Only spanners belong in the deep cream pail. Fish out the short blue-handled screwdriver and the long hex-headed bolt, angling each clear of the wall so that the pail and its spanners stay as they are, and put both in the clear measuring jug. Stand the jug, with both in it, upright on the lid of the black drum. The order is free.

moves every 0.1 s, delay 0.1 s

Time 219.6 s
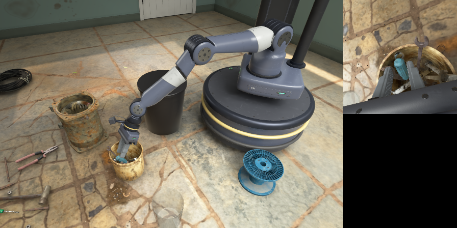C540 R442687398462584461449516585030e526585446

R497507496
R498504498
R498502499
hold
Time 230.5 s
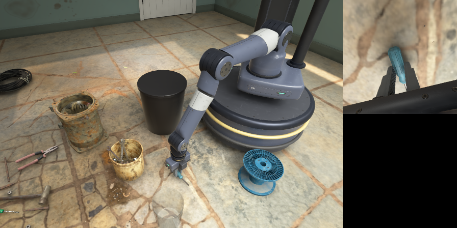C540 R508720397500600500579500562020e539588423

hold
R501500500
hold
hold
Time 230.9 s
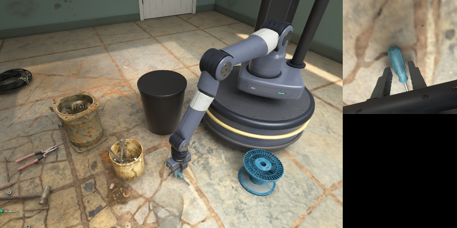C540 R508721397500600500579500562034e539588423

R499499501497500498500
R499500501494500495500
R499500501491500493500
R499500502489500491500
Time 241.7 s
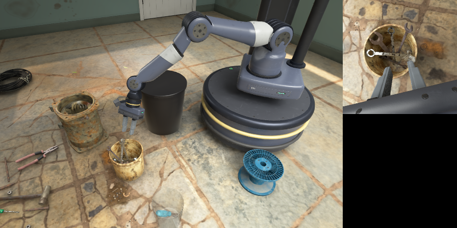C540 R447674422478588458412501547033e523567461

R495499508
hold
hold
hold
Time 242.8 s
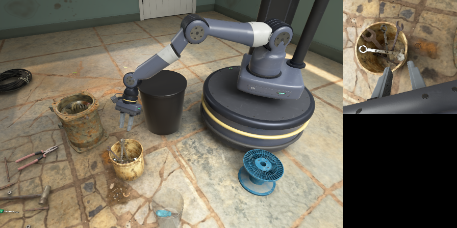C540 R444673426480588457410501544033e522570463

R496514494504496501500
R496519492506495500500
R496520492506495500500
R496518493504497501500
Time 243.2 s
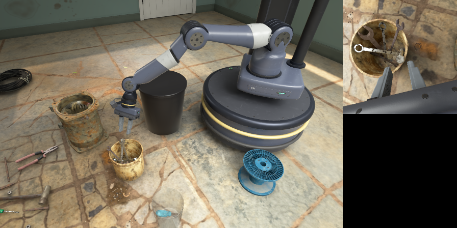C540 R443679424482590461408498540033e522577461

R497514494502498501500
R498509495
R498507496
R499505498
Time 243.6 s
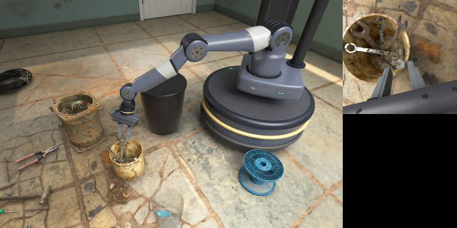C540 R442685421483592464407496536033e522587459

R500503499
hold
hold
R500499500500500500468
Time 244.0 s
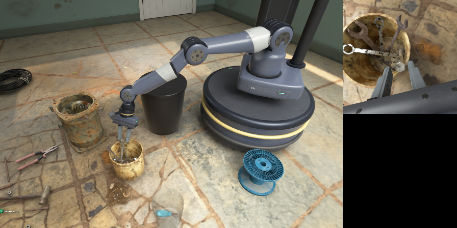C540 R441687420482592464407496536033e523590459

hold
R500499500
hold
hold
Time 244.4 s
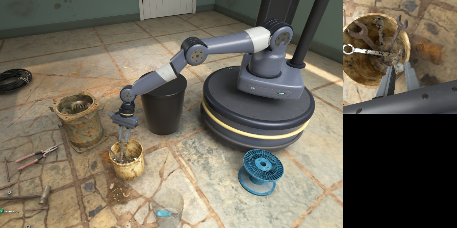C540 R441687420482592464407496536018e523591459

hold
R501491503
R503482505
R503477507
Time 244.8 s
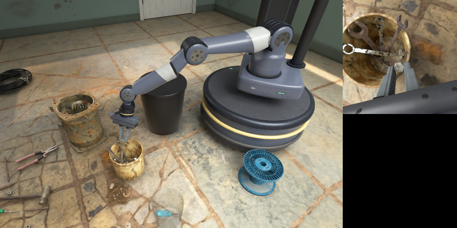C540 R442686421483592464407496536019e522589459

R504476507
R505469509
R505462511
R505459513
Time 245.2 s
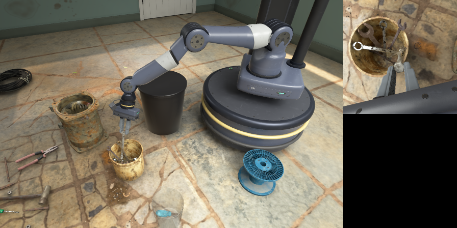C540 R443676424482592464407496536019e522574460

R506458513
R504456511500499500500
R503453508500497499500
R504451501500495499500
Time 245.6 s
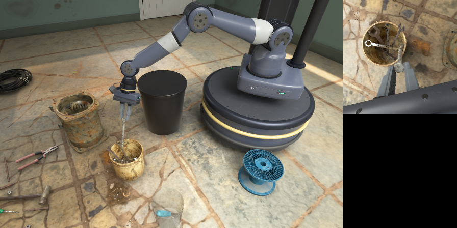C540 R445658429482592464407496536019e525556464

R507454491500494498500
R515469475500493498500
R523487461499493498500
R527498454499494499500
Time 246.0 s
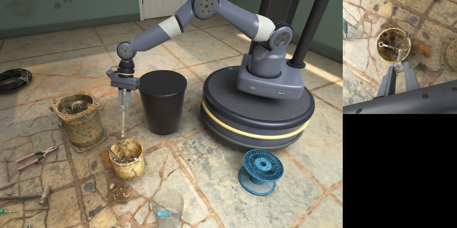C540 R449640425488592463404499527019e529545462

R527501453499494499500
R528502454500494498500
R528502454500494498500
R527501454499494499500
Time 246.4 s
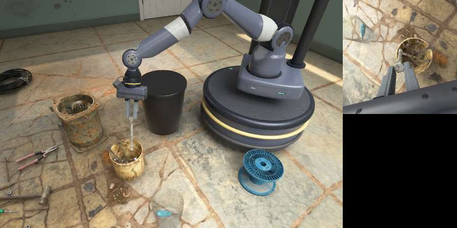C540 R461641405494592462402501518019e533543452

R527502454499494499500
R527502455499494498500
R527502455499494498500
R527501455499494499500
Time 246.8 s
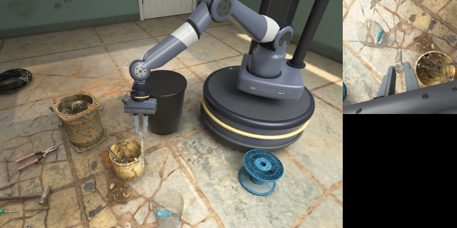C540 R473642385500592461400504509019e537543441

R528501454500493499500
R527502455500494498500
R527502455499494498500
R525502459499494499500
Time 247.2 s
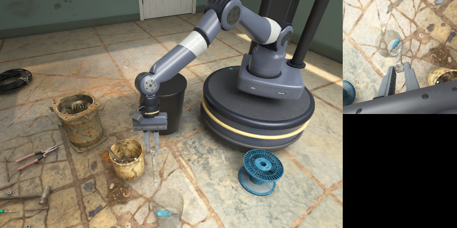C540 R485643365506592461400506500019e541547431

R522501464499495499500
R516500473499497499500
R510499483499498500500
R504499492
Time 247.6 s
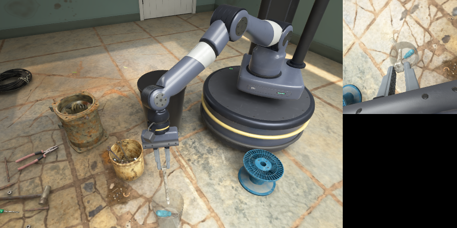C540 R494644350510592461401508492019e545552422

hold
hold
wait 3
R500498501
hold
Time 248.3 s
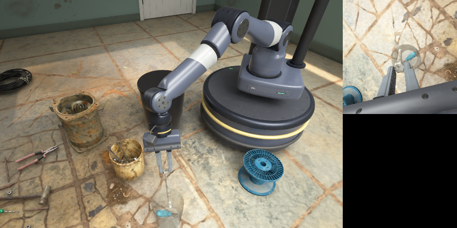C540 R495645348510591461401508492019e546553421

hold
hold
R500511501
R500524500
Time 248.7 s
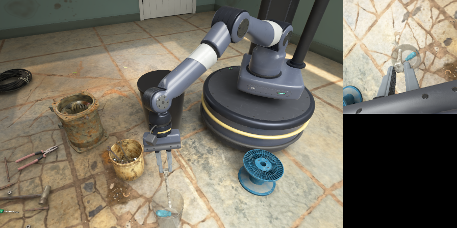C540 R495645348510591461401507492019e546553422

R501536500
R500542500
R500546500
R500545500
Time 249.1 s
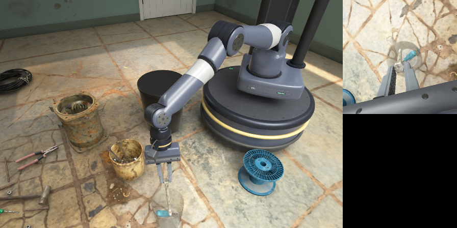C540 R495662348510592461401508492019e544563420

R501543500
R500538500
R500529500
R500520500
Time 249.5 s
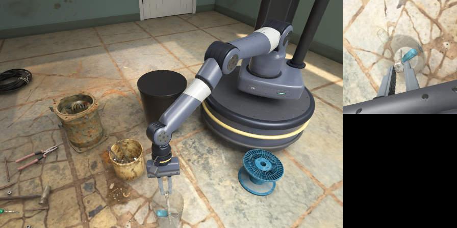C540 R495680348510592461401508492019e542579419

R500514500
R500511501
R500506500
R500504500500500500512
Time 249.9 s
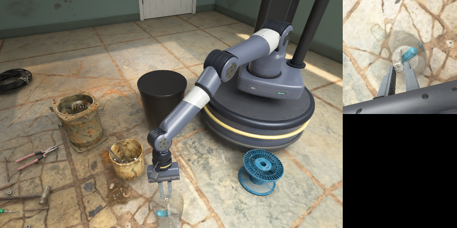C540 R495687348510591461401508492019e543587419

hold
hold
hold
hold
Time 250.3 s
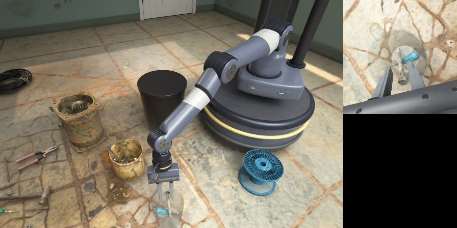C540 R495687348510592461401508492031e543589419

hold
R500489502
R500478505
R503470506501498501500
R508472506503496502500
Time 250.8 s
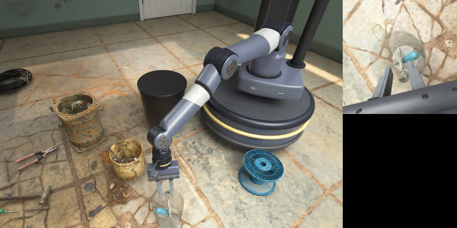C540 R495683349510591461401507492031e542583419

R510481504507493504500
R511492502510490506500
R513499501510488507500
R514500501510488508500
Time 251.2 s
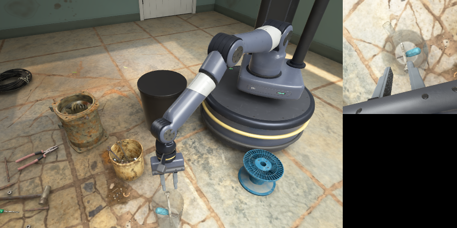C540 R499675350508595470402503482031e545572417

R515501500511488508500
R516502499511489507500
R515503500510489507500
R513502500508490507500
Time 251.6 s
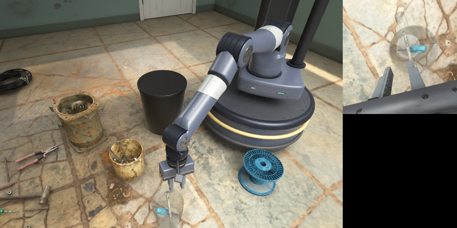C540 R506676351501599486407496465031e551570411

R510501500507493505500
R506500500505495503500
hold
hold
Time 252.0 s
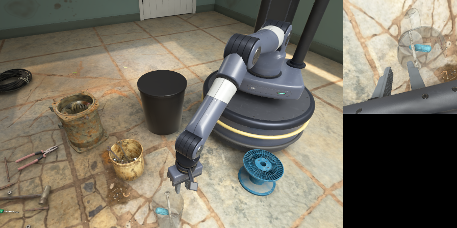C540 R510677351494600496412493453031e555569407

hold
R501509501
R501519501
R500524500
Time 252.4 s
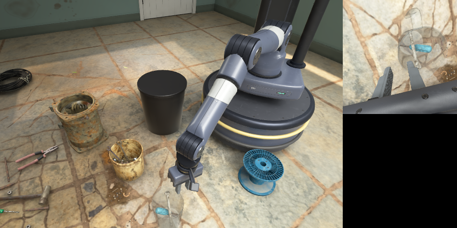C540 R510679351494600497412493453031e555570407

R499523500
R500522500
R499521500
R499517499
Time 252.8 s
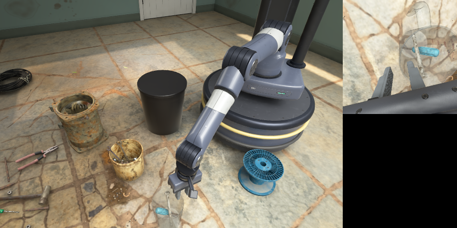C540 R510689351494600497412493453031e555580407

R499513500
R500508500
R499504500
hold
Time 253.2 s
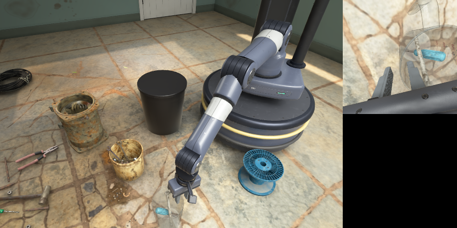C540 R510695351494600497412493453031e555587407

hold
R500499499500500500469
hold
hold
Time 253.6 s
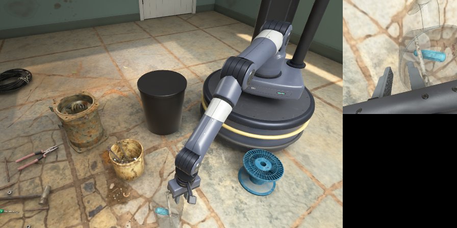C540 R510696350494600497412493453028e555588407

hold
hold
hold
hold
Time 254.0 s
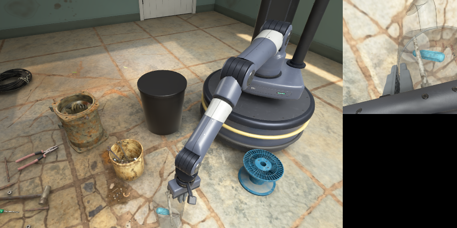C540 R510696350494600497412494453005e555588407

hold
R500487501
R500475501
R499462499
R500456500
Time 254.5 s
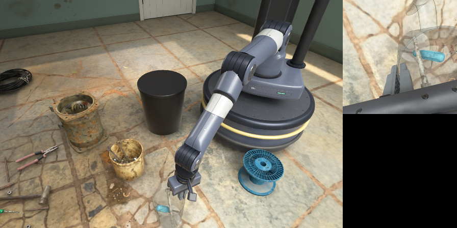C540 R510690351495600497412494453005e555583407

R499453501499500501500
R499454505
R499454511
R499455516
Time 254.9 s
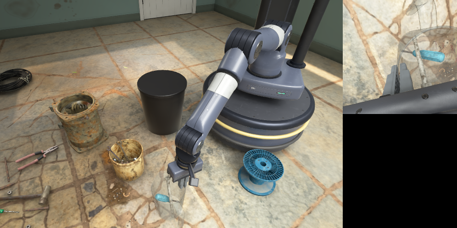C540 R510670352494600497412493453005e555565408

R498456524
R498457530
R498457534
R498459535
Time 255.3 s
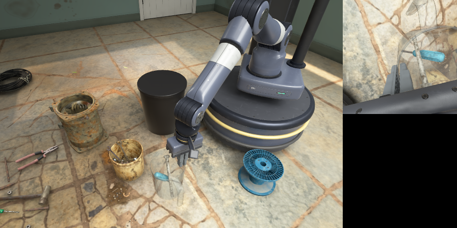C540 R509652363494600496412493453005e556545415

R498458536
R498459537
R498459537
R498459536
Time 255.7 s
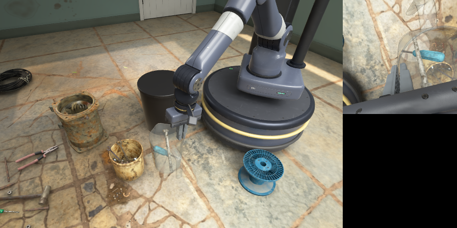C540 R508635379494600496412493453005e559527427

R497460536
R497461537
R498465541
R497470544
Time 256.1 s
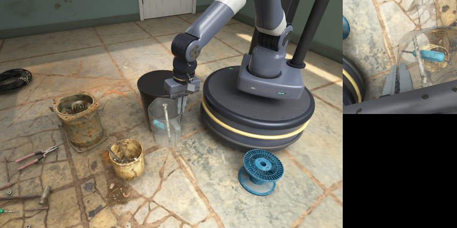C540 R507618395494600496412493453005e564513440

R497478548
R497485551
R497492552
R497497553
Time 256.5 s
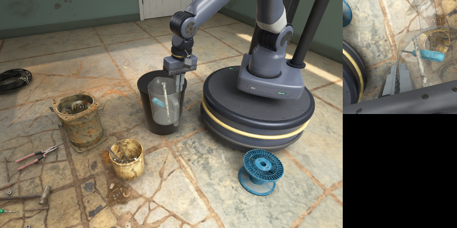C540 R505610416494600496412493453005e569504453

R497501554
R497501553
R497501552
R497500553501500500500
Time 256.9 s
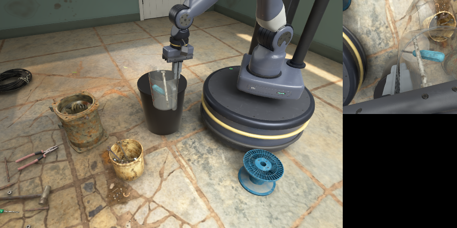C540 R504611439494600496412493453005e570501463

R497500553
R497501553
R497501553
R497501553
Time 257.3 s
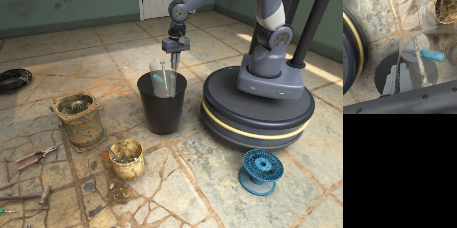C540 R502612463495600497412494453005e571499472

R496500552
R496501551
R497500549
R498500543
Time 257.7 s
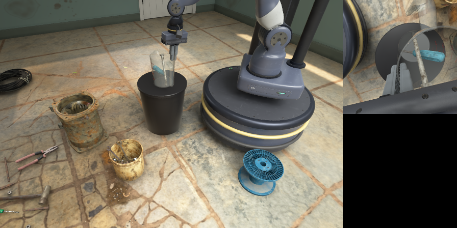C540 R501613486494600497412494453005e569500481

R498500531
R498500519
R499499508
R500498502
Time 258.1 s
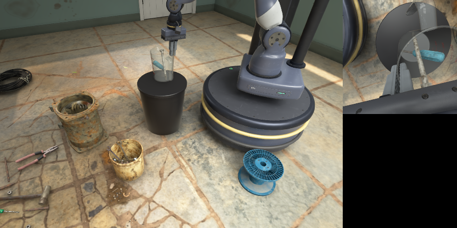C540 R500613498494600497412494453005e568501487

R500498500
hold
R500498500499500501500
hold
R500502499
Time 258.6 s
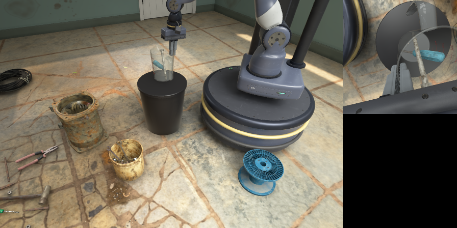C540 R500613498494600497412493453005e568501487

R500507499
R500511500
R500511500
R500510500
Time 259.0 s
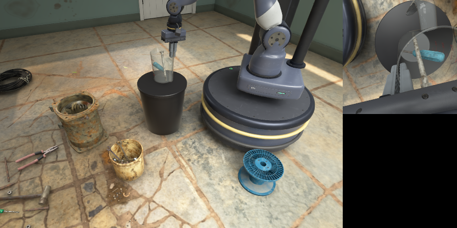C540 R500616498494600497412493453005e566502488

R500508500
R500506500
R500504499
R501502499
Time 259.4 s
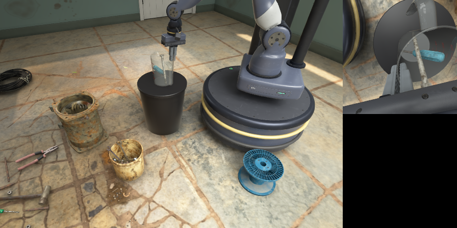C540 R500620498493600497412493453005e564504488

hold
hold
R501503500500500499523
hold
hold
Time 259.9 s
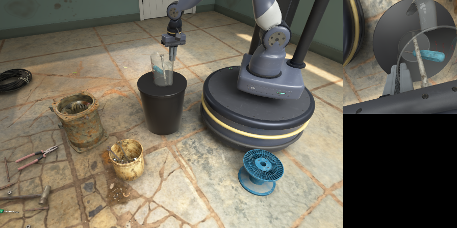C540 R500621498494600497412493453009e564504488

hold
hold
hold
R501493500
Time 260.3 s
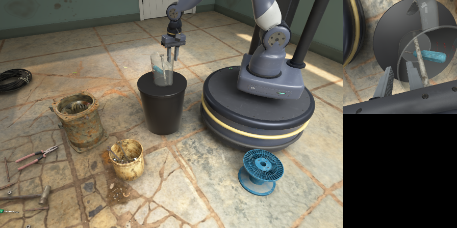C540 R500621498494600497412493453028e563504488

R501483500
R502471500
R503462501
R507458500
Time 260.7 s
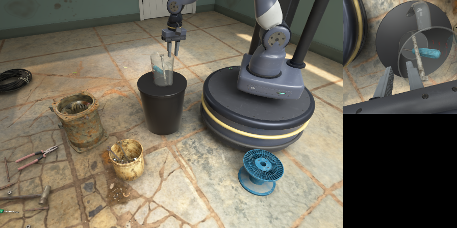C540 R500612498494600497412493453028e567501488

R514459497
R516465496
R514476496
R509486497
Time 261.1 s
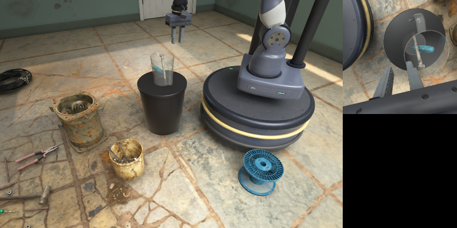C540 R506596497494600497412493453028e580495485

R504494499
hold
hold
hold
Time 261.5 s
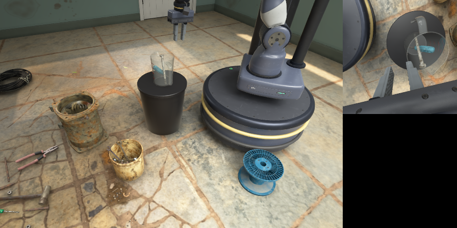C540 R508594497494600497412493453028e584494484

hold
hold
R500500499
hold
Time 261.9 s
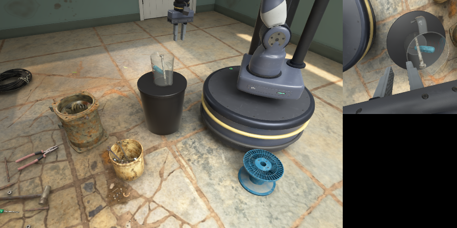C540 R507594497494600497412493453028e584494484

hold
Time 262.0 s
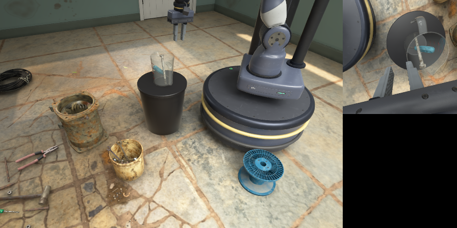C540 R507594496494600497412493453028e584494484

R500500500
hold
hold
hold
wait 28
done
